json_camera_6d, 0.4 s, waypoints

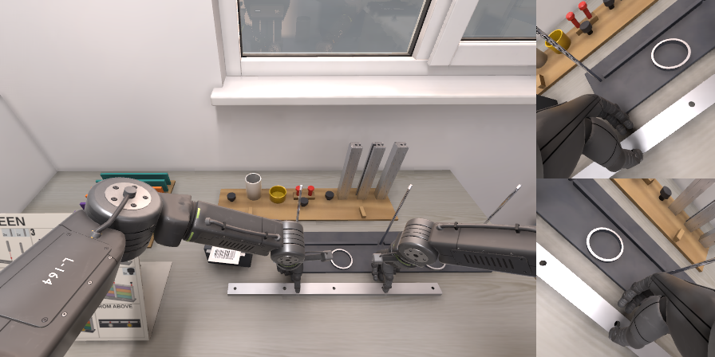R 288 262 657, 0 95 30, 0 -30 95, 28, tips 12 19 105, 20 60 106, 5 60 105, -8 35 53, -18 32 48. L 72 263 657, 12 95 30, 0 30 -95, 28, tips 13 -19 105, 20 -60 106, 5 -59 105, -8 -34 53, -18 -34 48. Base. Head 0 43. Camera 665, 0 -73 -68
{"right": {"position": [0.288, 0.262, 0.657], "rotation": [-1.000, 0.000, 0.001, 0.001, -0.297, 0.955], "gripper": 0.028, "thumb": [0.012, 0.019, 0.105], "index": [0.020, 0.060, 0.106], "middle": [0.005, 0.060, 0.105], "ring": [-0.008, 0.035, 0.053], "little": [-0.018, 0.032, 0.048]}, "left": {"position": [0.072, 0.263, 0.657], "rotation": [0.992, -0.118, -0.035, 0.002, 0.298, -0.955], "gripper": 0.028, "thumb": [0.013, -0.019, 0.105], "index": [0.020, -0.060, 0.106], "middle": [0.005, -0.059, 0.105], "ring": [-0.008, -0.034, 0.053], "little": [-0.018, -0.034, 0.048]}, "base": [0.000, 0.000, 0.000], "head": [-0.001, 0.750]}

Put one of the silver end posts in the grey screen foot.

{"right": {"position": [0.288, 0.236, 0.643], "rotation": [-1.000, 0.000, 0.002, 0.002, -0.297, 0.955], "gripper": 0.028, "thumb": [0.012, 0.019, 0.105], "index": [0.020, 0.060, 0.106], "middle": [0.005, 0.060, 0.105], "ring": [-0.008, 0.033, 0.055], "little": [-0.018, 0.032, 0.050]}, "left": {"position": [0.071, 0.236, 0.643], "rotation": [0.992, -0.118, -0.035, 0.002, 0.299, -0.954], "gripper": 0.029, "thumb": [0.013, -0.018, 0.105], "index": [0.019, -0.060, 0.106], "middle": [0.005, -0.059, 0.105], "ring": [-0.008, -0.034, 0.055], "little": [-0.017, -0.032, 0.050]}, "base": [0.000, 0.000, 0.000], "head": [-0.001, 0.750]}
